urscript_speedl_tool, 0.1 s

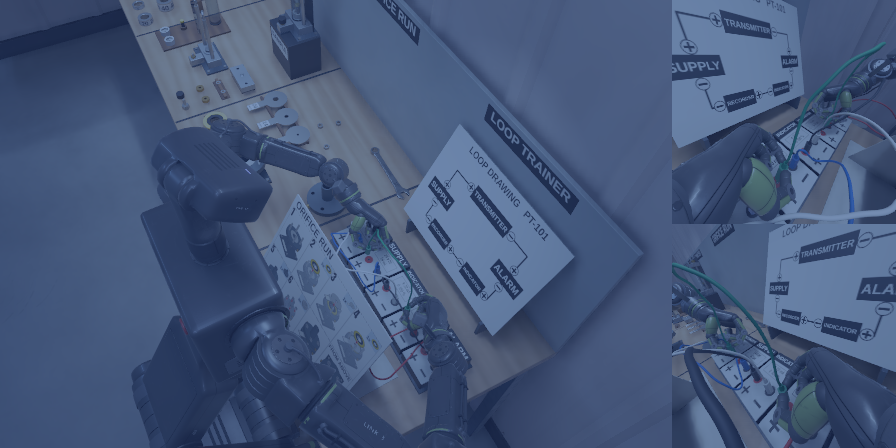R 163 1207 581, -59 68 44, 60 0 80, 2, tips 17 35 107, 18 58 108, 6 45 63, -10 43 56, -22 42 51. L 78 1202 740, -7 69 -72, -100 -2 8, 3, tips 17 -33 107, 19 -57 107, 7 -45 62, -10 -43 56, -22 -42 51. Base. Camera 1294, 0 82 57, 100 1 0

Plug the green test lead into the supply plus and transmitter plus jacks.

speedl(in_tool([-0.002, -0.002, 0.007, 0.02, -0.06, 0.01]), a=5) # right
rq_move(255) # right
set_thumb([0.000, 0.000, 0.000]) # right
set_index([0.000, 0.000, 0.000]) # right
set_middle([0.000, 0.000, 0.000]) # right
set_ring([0.000, 0.000, 0.000]) # right
set_little([0.000, 0.000, 0.000]) # right
speedl(in_tool([-0.008, 0.000, 0.006, 0.00, 0.00, 0.00]), a=5) # left
rq_move(255) # left
set_thumb([0.000, 0.000, 0.000]) # left
set_index([0.000, 0.000, 0.000]) # left
set_middle([0.000, 0.000, 0.000]) # left
set_ring([0.000, 0.000, 0.000]) # left
set_little([0.000, 0.000, 0.000]) # left
set_base([0.000, 0.000, 0.00])
